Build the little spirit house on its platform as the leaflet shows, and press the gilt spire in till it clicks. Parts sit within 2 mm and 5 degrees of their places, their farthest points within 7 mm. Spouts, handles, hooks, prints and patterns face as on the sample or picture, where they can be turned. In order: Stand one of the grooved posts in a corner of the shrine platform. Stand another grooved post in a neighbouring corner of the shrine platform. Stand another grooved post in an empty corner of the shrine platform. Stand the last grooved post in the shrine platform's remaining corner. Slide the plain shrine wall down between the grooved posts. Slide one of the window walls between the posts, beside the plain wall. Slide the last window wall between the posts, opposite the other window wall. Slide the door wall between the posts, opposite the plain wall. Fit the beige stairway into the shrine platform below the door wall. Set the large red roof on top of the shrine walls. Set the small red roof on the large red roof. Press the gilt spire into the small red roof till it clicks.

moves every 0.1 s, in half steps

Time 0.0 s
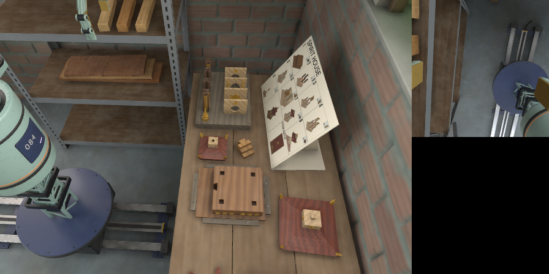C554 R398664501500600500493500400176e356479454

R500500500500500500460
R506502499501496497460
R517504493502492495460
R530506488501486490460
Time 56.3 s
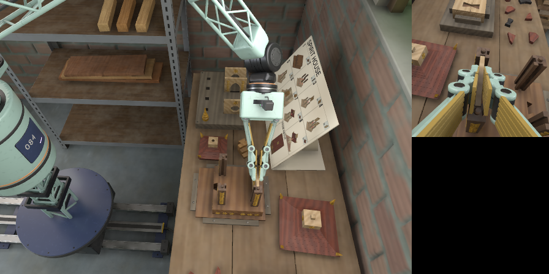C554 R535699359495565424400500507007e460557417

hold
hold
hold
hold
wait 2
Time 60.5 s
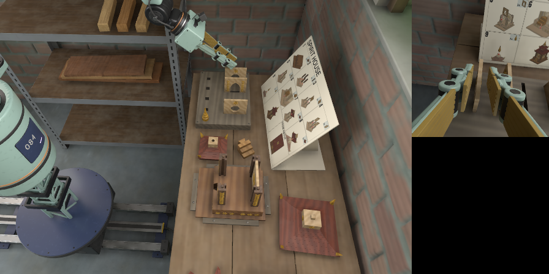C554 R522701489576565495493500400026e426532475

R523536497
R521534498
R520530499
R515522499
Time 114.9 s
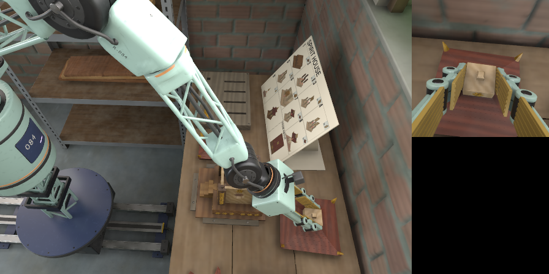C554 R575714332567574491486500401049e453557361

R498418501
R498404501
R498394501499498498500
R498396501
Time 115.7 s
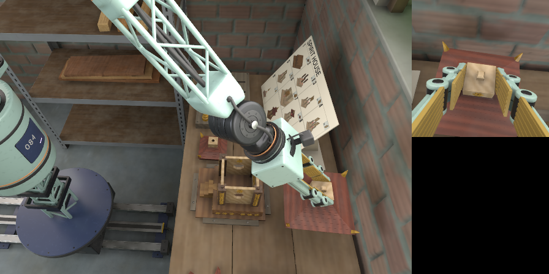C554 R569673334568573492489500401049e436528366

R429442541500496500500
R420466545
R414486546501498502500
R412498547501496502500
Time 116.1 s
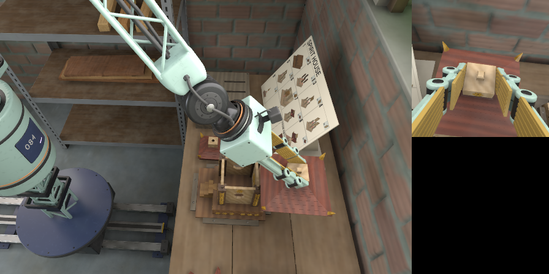C554 R552666343568573493490500400049e424514371

R407504550
R403504552502496504500
R406502553
R413504549502496504500
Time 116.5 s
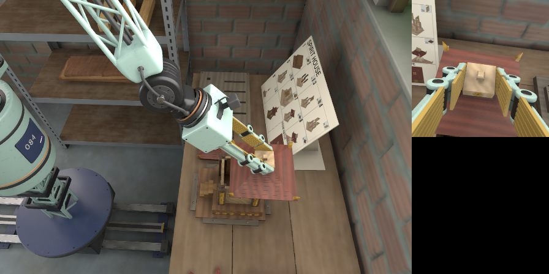C554 R532667354569572494492500400049e416505376

R420508545
R443518533
R466526521
R486528508
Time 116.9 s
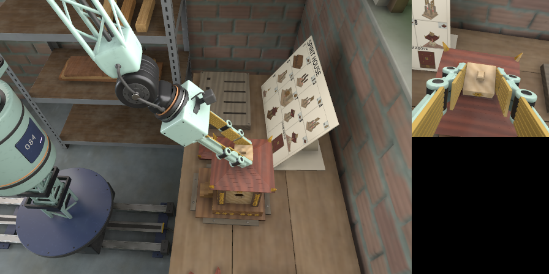C554 R521671360568573495493500400049e413502378

R494516501
R497506499
hold
hold
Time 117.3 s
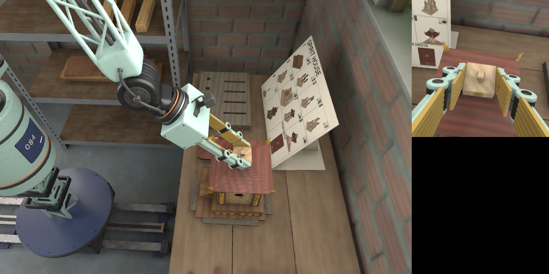C554 R521673360568573496493501400049e415504377

hold
R500510500
R500522500500498500500
R502524499
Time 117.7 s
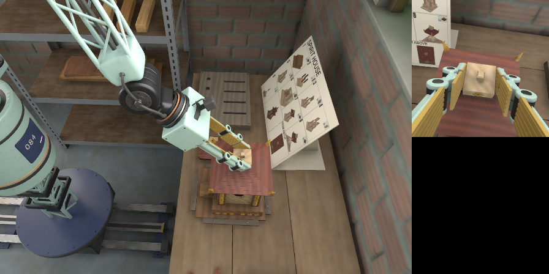C554 R521675360568573496494500400049e416505377

R499518498
R498514501
R498510501
R498506501
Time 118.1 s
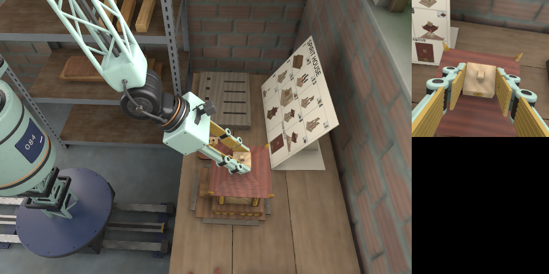C554 R521679360568573496494500400049e419508376

R498506501
R498510501
R498510501
hold
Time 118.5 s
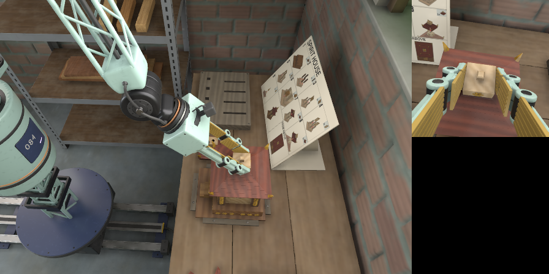C554 R521680360568573496494500400049e420509376

hold
R499502498
R500502500500500500518
hold
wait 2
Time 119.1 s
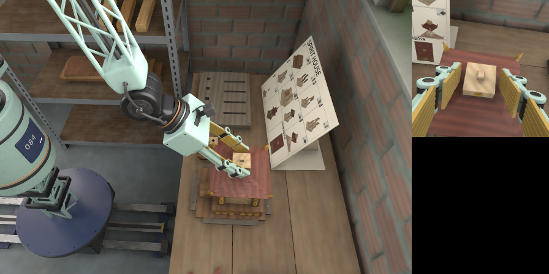C554 R521681360568573496494500400068e421509376

hold
hold
R493482499
R484464504500500500483
R469450519
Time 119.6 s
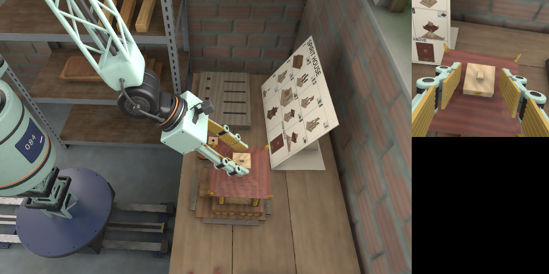C554 R519677360568573496494500400067e417506376

R462450539
R454466566499500498500
R452488587
R450500597500500496500
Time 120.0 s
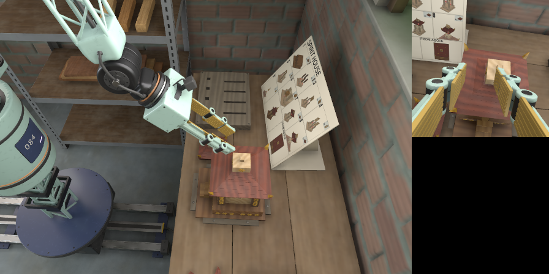C554 R509670373569572496494500400051e409498386

R449502600500502496500
R447504601
R449512600501500497500
R453532589500500496500
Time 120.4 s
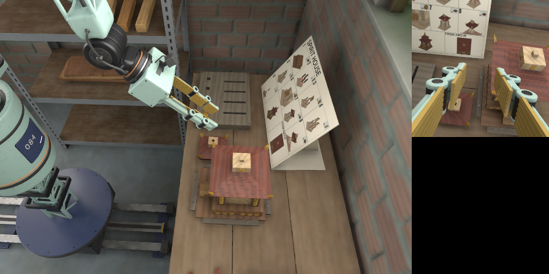C554 R498670394571570494492500400051e409497401

R459554581500500496500
R475576554
R488590525503498496500
R500598509503498496500
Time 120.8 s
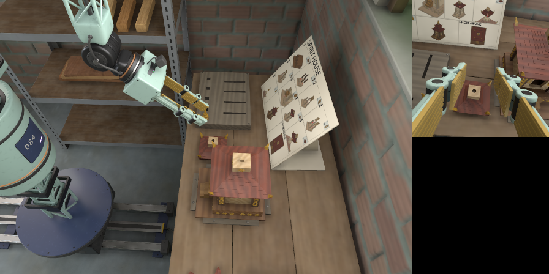C554 R492685406574567493491499400051e425510412

R506598503501500497500
R509580500
R511560499
R509536500
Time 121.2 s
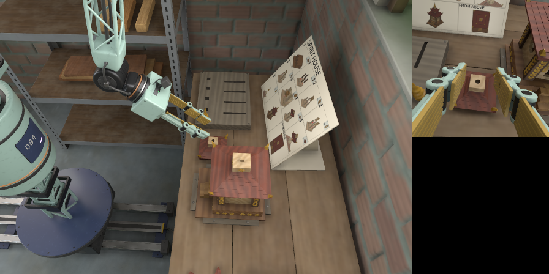C554 R494702406575566493491500400051e443529413

R506518499
hold
R500500500
hold
hold
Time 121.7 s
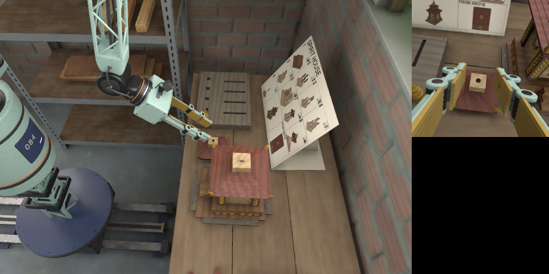C554 R495705406574566493491500400051e444531413

R506514499
R513530500
R518542499
R520542499
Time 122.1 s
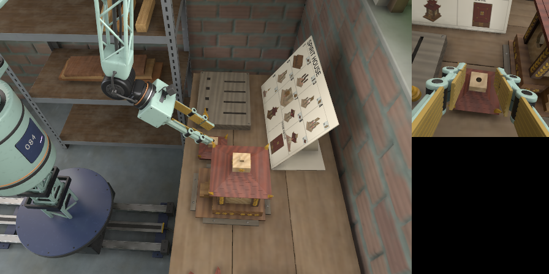C554 R497710406574567493491500400051e448537413

R517540498
R517536498
R513528500
R509520500
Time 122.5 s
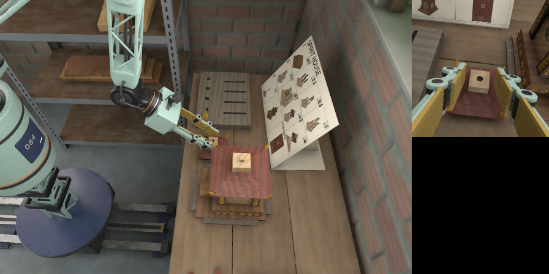C554 R501718406574566493491500400051e454545412

hold
R500502500
R500500500
R500500500500500500460
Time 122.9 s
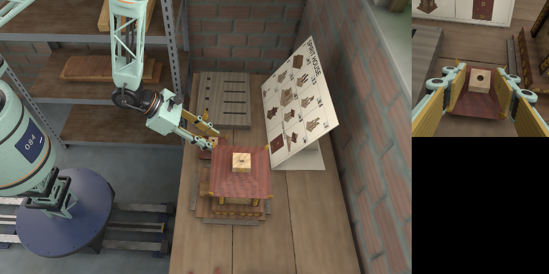C554 R501719406574566493491500400051e454546412

R500500500500500500460
R500500500500500500460
R500500500500500500460
hold
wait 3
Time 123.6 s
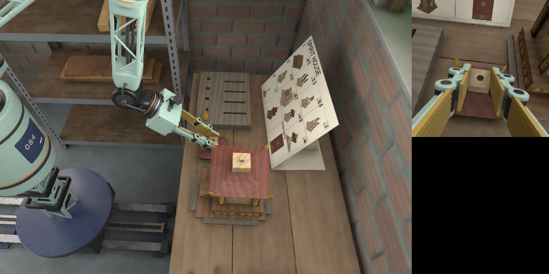C554 R501719406574566493491500400033e454546412

R500484500
R501464502
R504442507
R508426514
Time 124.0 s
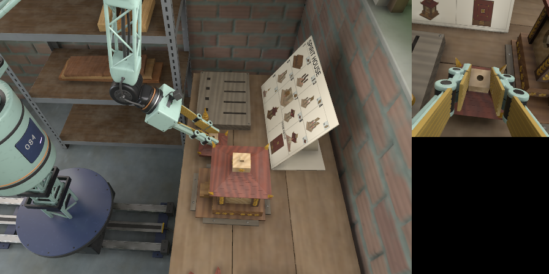C554 R502713407575566493491500400033e450539413

R511412521
R515402528
R519398531
R521398530
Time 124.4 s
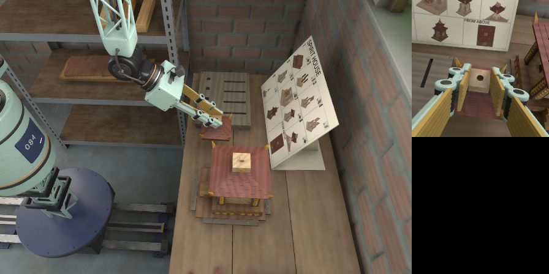C554 R505692412574567493491500400033e433518417

R526400523501498497500
R529400512
R533404489
R538410470
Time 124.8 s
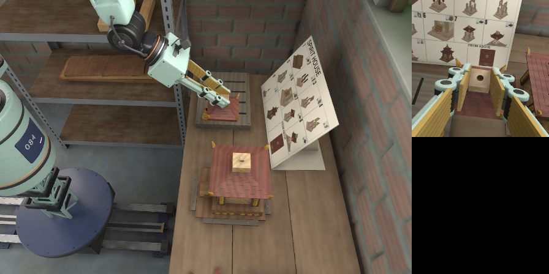C554 R511671414574567493491500400033e415501416

R543426445
R543440427501498497500
R539456413501498497500
R537466408
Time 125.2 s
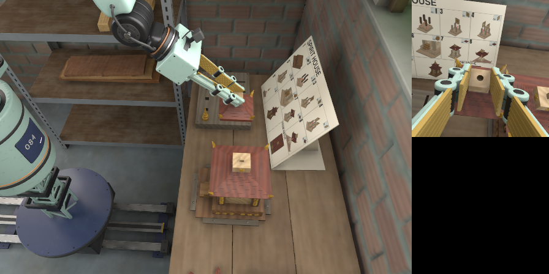C554 R520658400574567495493501400033e406494405

R533474405
R529476402
R517478400498500496500
R502484399
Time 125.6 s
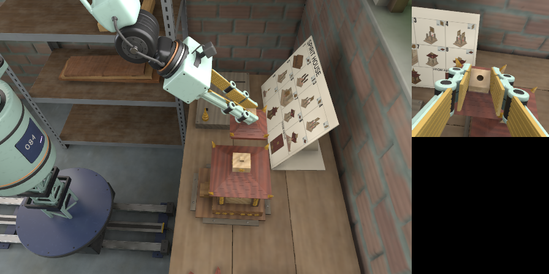C554 R526653379574567496494501400033e404494392

R484494407
R471506420
R473516446
R484524470498502501500
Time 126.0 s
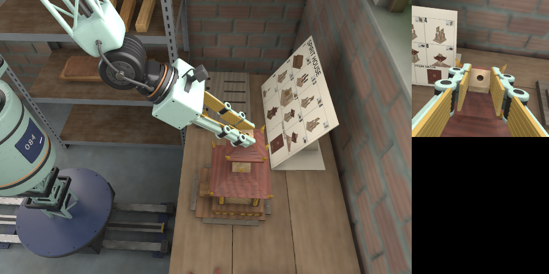C554 R521653361575566496494501400033e403494381

R493522488
R498512496
R498504501
hold
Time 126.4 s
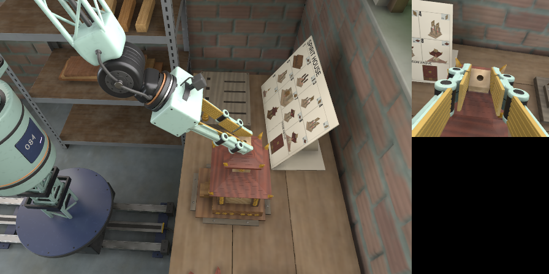C554 R520657360575566495493500400033e404496380

hold
hold
R500514500
R500526500
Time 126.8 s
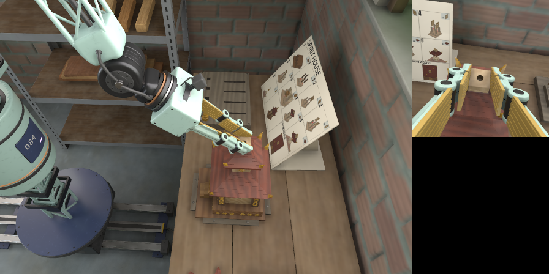C554 R520658360574567495493500400033e405496379

R500528500
R498518501
R498512501
R500512500
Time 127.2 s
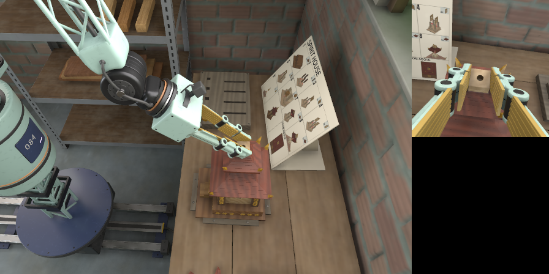C554 R520663360575566495493500400033e409499378

R500514500
R500512500
hold
R500504500
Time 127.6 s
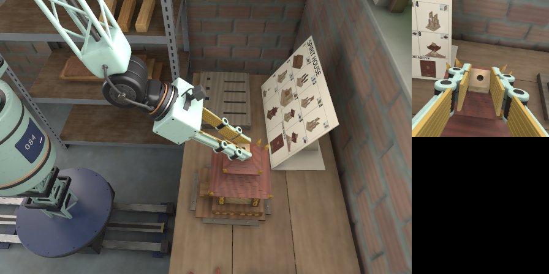C554 R520665360575566495493500400033e411501378

hold
hold
R500500500500500500500
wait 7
R500500500500500500517
hold
hold
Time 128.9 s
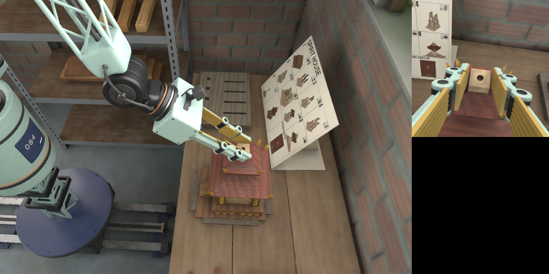C554 R520665360575566495493500400047e411501378

hold
hold
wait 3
R494486501
R484470504501500502489
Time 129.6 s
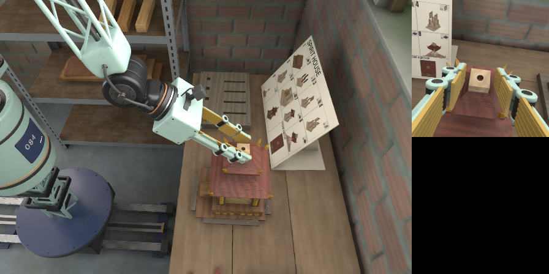C554 R520664360575566495493500400051e410500378

R470456521501502502500
R463456540500506500500
R460470569498510501500
R461488589498514501500
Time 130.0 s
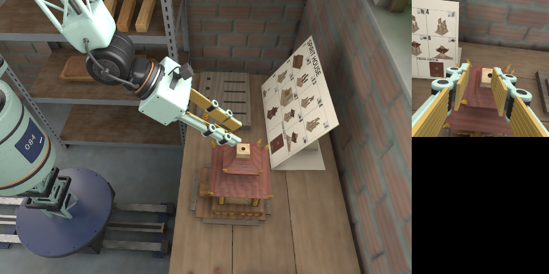C554 R512655368575566492489500401040e401492386

R464506599500514500500
R463514600500514500500
R463522595501516502500
R463524597501514502500
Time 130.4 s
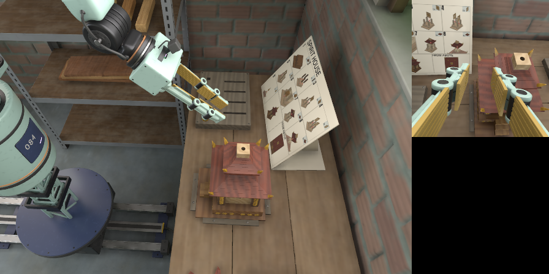C554 R504657389573566483478500403040e401491404

R466526593501514502500
R465528591501514502500
R466532593499514503500
R464538594501514502500
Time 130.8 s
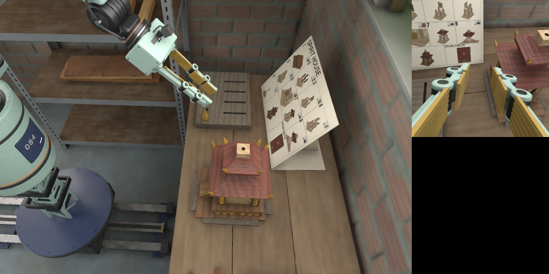C554 R496663409571566475467500406040e404494424

R465546591500514500500
R467554586500514500500
R471564581501516502500
R471570577501516502500
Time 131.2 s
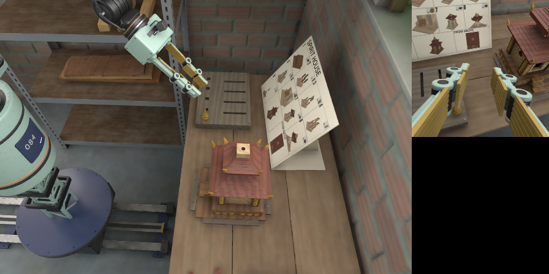C554 R489675428568566467456500410040e409503447

R475578568501514502500
R479584561501514502500
R486584551501512502500
R494578540501508502500
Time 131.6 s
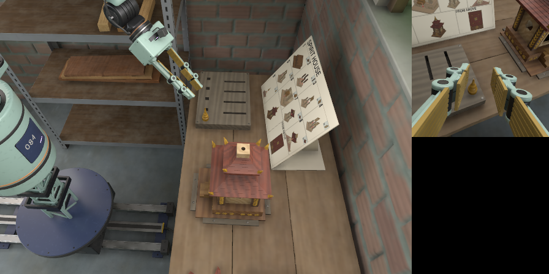C554 R484692442564566460447500415040e417519468

R502562517501506502500
R510544501
R509524495
R506512494
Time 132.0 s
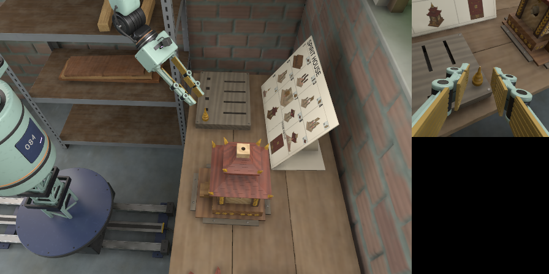C554 R486703444562566458444500417040e424529474

hold
hold
hold
hold
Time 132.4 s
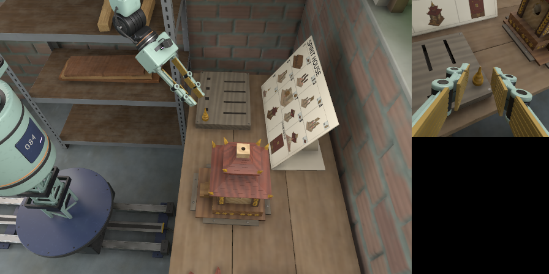C554 R486703444562567458444500417040e424529473

R507512496
R514524492
R520534487
R519536485
